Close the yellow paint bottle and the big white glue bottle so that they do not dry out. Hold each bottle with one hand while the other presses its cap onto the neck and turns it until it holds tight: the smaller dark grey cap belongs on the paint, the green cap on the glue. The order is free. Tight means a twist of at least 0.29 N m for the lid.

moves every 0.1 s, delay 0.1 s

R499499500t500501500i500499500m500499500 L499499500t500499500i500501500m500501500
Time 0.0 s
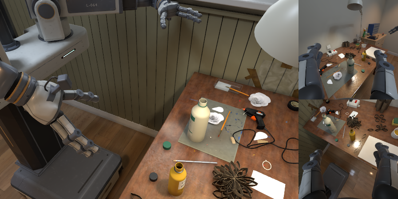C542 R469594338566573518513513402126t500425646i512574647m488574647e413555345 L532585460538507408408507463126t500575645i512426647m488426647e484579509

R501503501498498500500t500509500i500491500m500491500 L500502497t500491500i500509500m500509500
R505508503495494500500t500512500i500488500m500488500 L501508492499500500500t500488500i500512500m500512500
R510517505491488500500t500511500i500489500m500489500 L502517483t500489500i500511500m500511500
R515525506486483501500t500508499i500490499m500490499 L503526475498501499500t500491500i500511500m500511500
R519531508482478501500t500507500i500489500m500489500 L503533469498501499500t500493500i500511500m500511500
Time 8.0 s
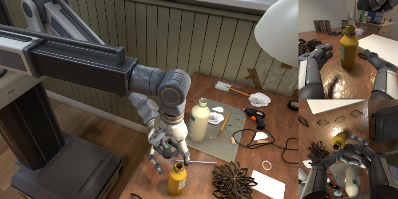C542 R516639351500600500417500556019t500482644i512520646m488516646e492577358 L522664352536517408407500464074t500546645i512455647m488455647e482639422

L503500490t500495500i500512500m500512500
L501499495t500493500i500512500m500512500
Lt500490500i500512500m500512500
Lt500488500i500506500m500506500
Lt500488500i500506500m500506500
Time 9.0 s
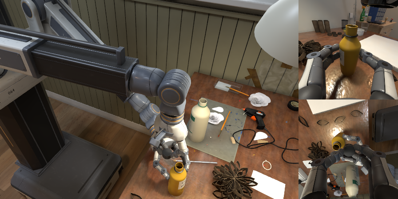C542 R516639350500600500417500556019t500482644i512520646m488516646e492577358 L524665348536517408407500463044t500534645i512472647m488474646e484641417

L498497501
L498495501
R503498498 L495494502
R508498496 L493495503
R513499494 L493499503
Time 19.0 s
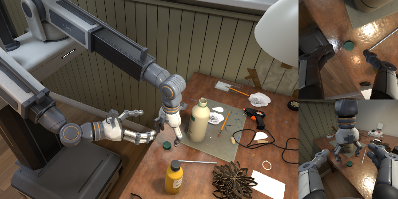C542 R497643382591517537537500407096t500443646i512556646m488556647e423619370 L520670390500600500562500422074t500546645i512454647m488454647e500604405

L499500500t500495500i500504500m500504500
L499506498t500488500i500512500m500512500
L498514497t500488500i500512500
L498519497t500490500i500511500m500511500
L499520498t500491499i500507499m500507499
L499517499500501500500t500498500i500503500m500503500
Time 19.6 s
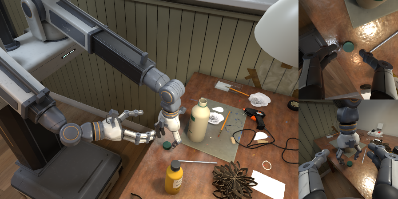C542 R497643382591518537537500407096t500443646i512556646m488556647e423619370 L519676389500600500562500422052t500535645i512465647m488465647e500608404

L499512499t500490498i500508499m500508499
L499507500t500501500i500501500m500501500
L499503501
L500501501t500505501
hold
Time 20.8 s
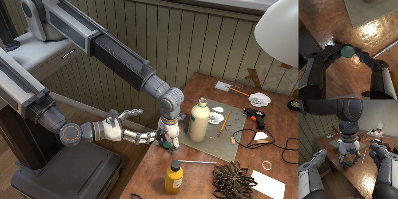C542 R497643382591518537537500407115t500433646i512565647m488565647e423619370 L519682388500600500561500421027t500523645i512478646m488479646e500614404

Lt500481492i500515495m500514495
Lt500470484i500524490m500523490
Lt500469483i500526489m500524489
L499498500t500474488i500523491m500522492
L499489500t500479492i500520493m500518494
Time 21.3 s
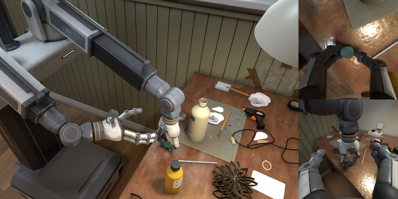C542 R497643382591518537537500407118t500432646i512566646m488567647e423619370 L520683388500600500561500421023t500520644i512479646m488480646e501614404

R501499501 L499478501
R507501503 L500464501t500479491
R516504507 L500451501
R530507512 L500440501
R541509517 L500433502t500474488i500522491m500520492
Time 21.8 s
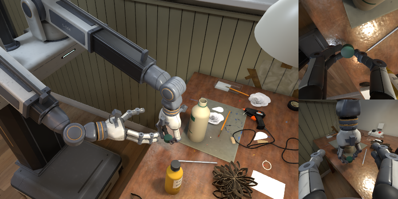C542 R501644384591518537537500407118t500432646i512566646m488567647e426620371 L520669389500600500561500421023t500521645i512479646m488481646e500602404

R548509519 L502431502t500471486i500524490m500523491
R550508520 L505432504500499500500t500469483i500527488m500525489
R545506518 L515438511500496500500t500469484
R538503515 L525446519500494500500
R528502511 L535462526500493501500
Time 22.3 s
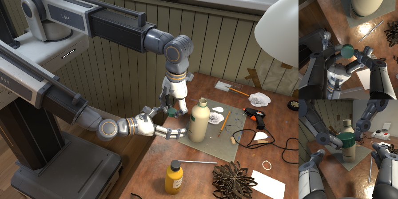C542 R527649394591518537537500407118t500432646i512566646m488567647e452626378 L525631392501600500564499423023t500520644i512479646m488481646e505569408

R520501509 L539478530500492501500
R512500505 L534491527500492500500t500472486i500525489m500523490
R506499503 L525496520501494499500t500477490i500521492m500519493
L515498512501497499500t500479491i500520493m500518494
L508499507500498500500
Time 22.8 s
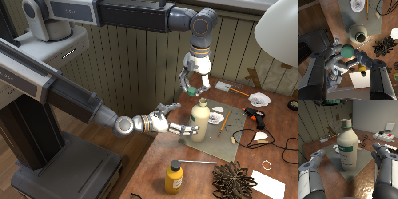C542 R535650397591518537537500407118t500432646i512566646m488567647e458628380 L541623405500600500573500432023t500520644i512479646m488481646e520564418

Lm500518493
hold
hold
hold
R506500503t500505500i500495500m500496500
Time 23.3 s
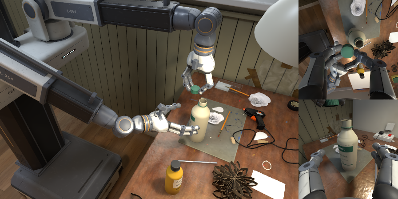C542 R535650397591518537537500407118t500432646i512566646m488567647e458628380 L543623406500600500574500433023t500520644i512479646m488480646e521564418

R513502505t500513500i500488500m500488500
R520503508t500512500i500488500
R524504509t500509500i500488500m500489500
R522503509t500505500i500488500m500489500
R516502506t500504500i500488500m500488500
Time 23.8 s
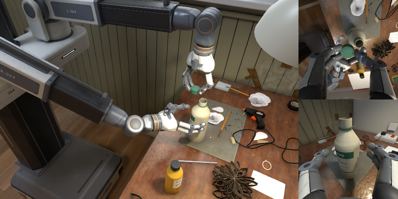C542 R544652401591518537537500407092t500445646i512553646m488554647e465630382 L543623406500600500574500433023t500520644i512479646m488480646e520564418

R508500503t500505500i500488500m500489500
R503499502t500507500i500488500m500488500
Rt500508500i500488500m500488500
Rt500509500i500495500m500490500
Rt500509500i500501500m500495500
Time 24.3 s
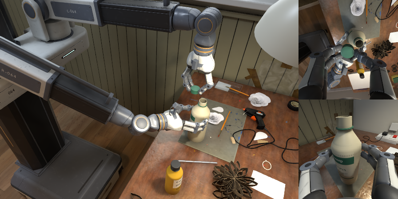C542 R548653402591518537537500407067t500453646i512536647m488537647e470631383 L543623406500600500574500433023t500520644i512479646m488480646e520564418

Rt500503499i500495499m500496499
Rt500517498i500483497m500485497
Rt500530494i500472493m500474493
Rt500535491i500471492m500472492
Rt500538490i500469492m500470492
R499497501
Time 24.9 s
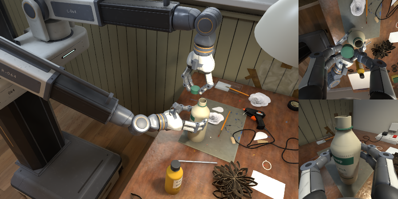C542 R548653402591518537537500407062t500456645i512534646m488534646e470631383 L543623406500600500574500433023t500520644i512479646m488480646e520564418

R499495501 L500498500
R498495501i500469491 L504498498
R496495501 L508498496
R497498501 L512499494
R498501501 L514499493
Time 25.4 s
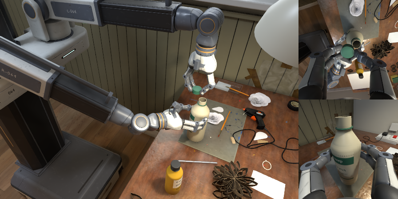C542 R547652402591518537537500407062t500456645i512534647m488534646e469630384 L545623405500600500574500433023t500520644i512479646m488480646e524564417

L511499495
R499500500 L505498498
L501498499
R498500500
L499499500
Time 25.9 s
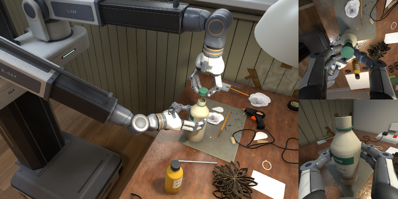C542 R547653403591518537537500407062t500456645i512534647m488534646e469631384 L550623403500600500574500433023t500520644i512479646m488480646e527564415

hold
hold
hold
L496503498
L494508495
L493511494
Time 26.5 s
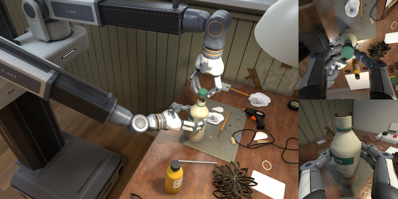C542 R547653402591517537537500407062t500456645i512534647m488534646e469631384 L549625402500600500574500433023t500520644i512479646m488480646e527565415

L494512495
L496511497
L498509499
L499507500
L499505500
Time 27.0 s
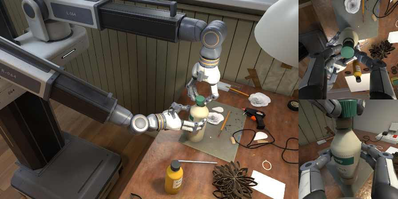C542 R547653402591517537537500407062t500456645i512534647m488534646e469631384 L547631400500600500574500433023t500520644i512479646m488481646e525570413

Lt500476490i500523491m500521491
L500504501t500473487i500525489m500524489
Lt500470485i500527488m500526488
hold
hold
L500499501
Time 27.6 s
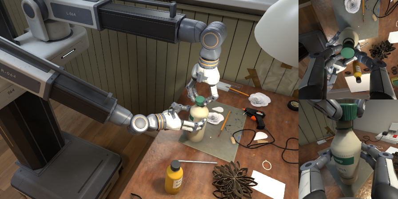C542 R547653402591517537537500407062t500456645i512535647m488535646e469631384 L547631400500600500574500433023t500520644i512480645m488481646e525571413

L500495501
L501492502
L502489503t500475489i500523491m500521491
L504492504t500479492i500519493m500518493
L504496504
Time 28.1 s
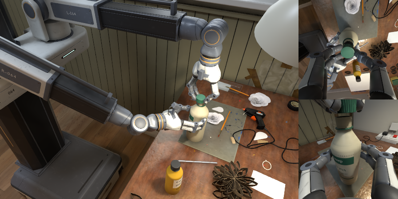C542 R547653402591517537537500407062t500456645i512534647m488534646e469631384 L548628401500600500574500433023t500521645i512480646m488481646e526568414

L503498503
L501498502
hold
hold
hold
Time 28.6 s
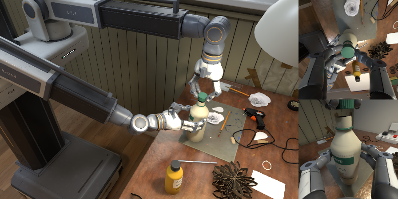C542 R547653402591517537537500407062t500456645i512534647m488534646e469631384 L549628402500600500574500433023t500521645i512480646m488481646e527568414

L499502500
L499506500
L499507500
L498506501
L499505501
L499504500
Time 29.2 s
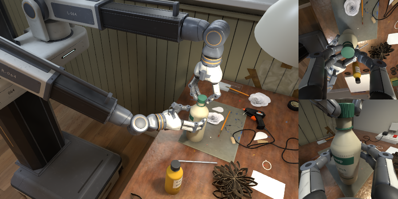C542 R547653402591517537537500407062t500456645i512534647m488534646e469631384 L549631402500600500574500433023t500521645i512480646m488481646e527571414

hold
hold
hold
L499500500
L499502501
L499503500500502500500
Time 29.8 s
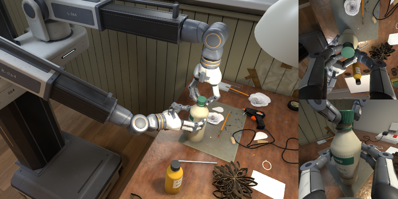C542 R547653402591517537537500407062t500456645i512535647m488534647e469631384 L549633402500600500574500433023t500521645i512480646m488481646e527572414

L499502500500506500500t500476490i500520493
L499502500500516500500t500473487i500523491m500521491
L499502500500528500500t500470485i500525490m500523490
L499502500500541500500t500469484i500526489m500524490
L499502500500549500500
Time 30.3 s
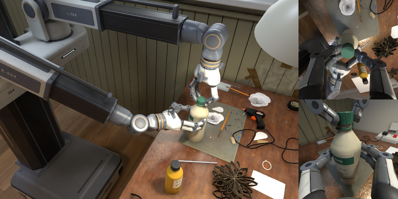C542 R547653402591517537537500407062t500456645i512535647m488535647e469631384 L549633402500600500557500418023t500521645i512480646m488482645e527573414

L499502500499553500500m500524489
L499501500499554500500
L499501500499554500500
L499501500499554500500
L499501500499554500500
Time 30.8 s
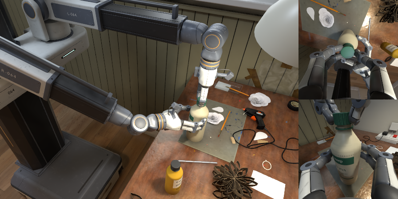C542 R547653402591517537537500407062t500456645i512535647m488535647e469631384 L549633402500600500459500409023t500520645i512480646m488481645e527573415

L499501500500554500500
L499501500500554500500
L499501500499554500500
L499501500499554500500
R500500501 L499501500499554501500
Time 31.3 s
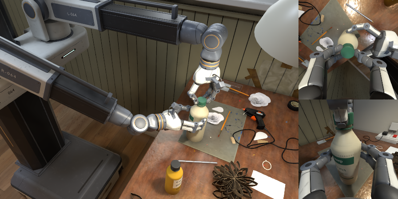C542 R547653402591517537537500407062t500456645i512535647m488535647e469631384 L549634403501600500402501482023t500520645i512480646m488481645e526573415

L500501500500554501500
L499501499500554500500
L499501499500554500500
L499500499500554501500
L499500499500554501500
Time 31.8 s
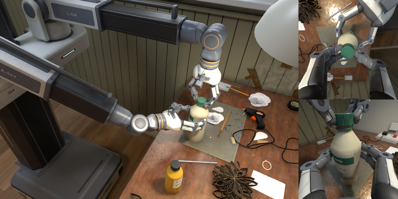C542 R547653402591517537537500407062t500456645i512535647m488535647e469631384 L549634403501600500423501564023t500521645i512480646m488482645e526573415

L499500499499554501500
L499500499499554501500
L499500499500554500500
L499500499500550500500
L498500499500545500500
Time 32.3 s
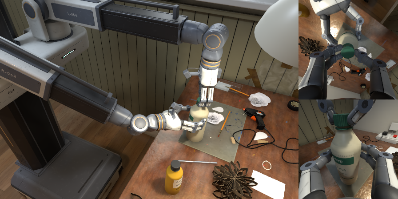C542 R547653402591517537537500407062t500456645i512535647m488535647e469631384 L550634402500600500510500600023t500521645i512480646m488482645e527573415

L498500499500539500500
L498500499500534500500
L498500500500529500500
L498500500500524500500
L498500500500518501500
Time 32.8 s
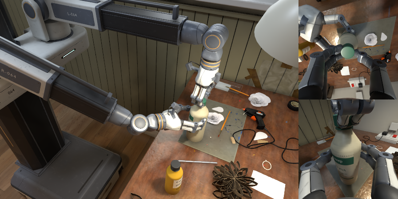C542 R547653402592517536537500407062t500456645i512534646m488534646e469631384 L550634402501600500569500572023t500521645i512480646m488482645e527573415

L499500500500513501500
L499500500500508500500
L498500500t500469484i500528488m500522491
hold
hold
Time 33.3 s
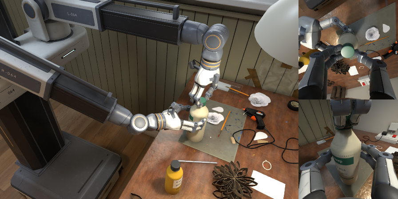C542 R547653403592517536536500407062t500456645i512534646m488534646e469631384 L550634402500600500581500558022t500521645i512479646m488483645e527573415

L498500500500506500500
L498500500500510500500
L498500500500510500500
L498500501500508500500
L498500501500506500500
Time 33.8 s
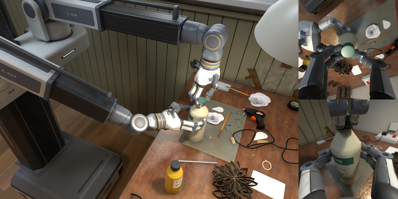C542 R547653403592517536536500407062t500456645i512534646m488534646e469631384 L550634402501600500587500550022t500521645i512479646m488484645e527573415

Lm500519492
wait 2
R500500500t500520498i500484497m500485497 L498499501t500483494i500515495m500510497
R499500499t500499500i500499500m500499500 Lt500501500i500501500m500501500
Rt500499500i500501500m500501500 Lt500502500i500499500m500499500
Rt500498500i500503500m500503500 L499498501t500503500i500498500m500497500
R498500499t500498500i500504500m500504500 L499497501t500503500i500497500m500496500
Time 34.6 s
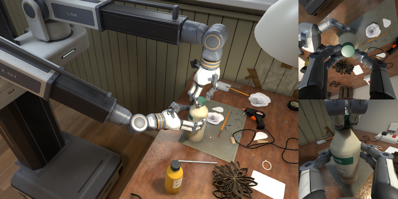C542 R546653403592517536537500407065t500453645i512535647m488535647e469631384 L549634402500600499588500547025t500523645i512477646m488484645e527573415

R496498498t500494500i500512500m500513500 L499495501t500507500i500492500m500488501
R490496496t500484500i500519500m500519500 L499487501t500514500i500485500m500478501
R482495494t500487500 L498477503500500499500t500513500i500488500m500478500
R470493490t500494500 L494465513497500494500m500487500
R460491485t500503500 L490460525494500488500i500497500m500496500
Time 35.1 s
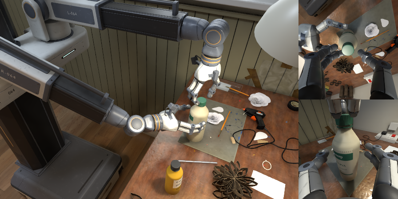C542 R543653401591518537537500407095t500440646i512552647m488552647e465630382 L549629402501600500588499547052t500535645i512465646m488466646e526569415

R456488484 L485467539493500484500
R458486484 L483479547494500483500
R464486487 L483489545494500483500
R471486490 L486494538495500484500
R481489493 L490497526497499488500
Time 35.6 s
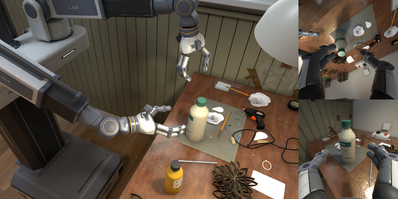C542 R522647393591518537537500407096t500443646i512555647m488555647e445624377 L543615422527596489586481547059t500539645i512463646m488462646e503560439

R490492496 L494498515498499492500
R496496498 L498499506499500496500
hold
L499499500
hold
